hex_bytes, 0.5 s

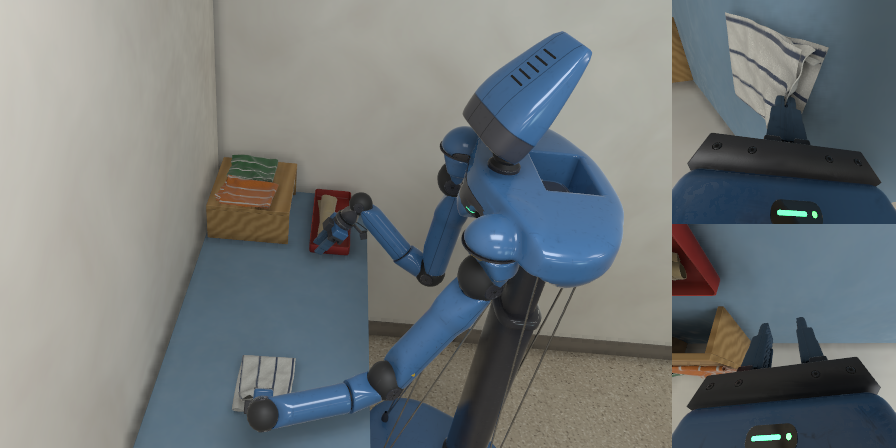R 51 1269 1606, -55 84 2, 12 10 -99, 35. L -85 1375 1036, -7 72 69, -1 69 -72, 3. Base. Camera 2245, 5 59 81, 100 -9 0

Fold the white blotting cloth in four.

8008008008008008009F780975D81F8008008009FA800800800
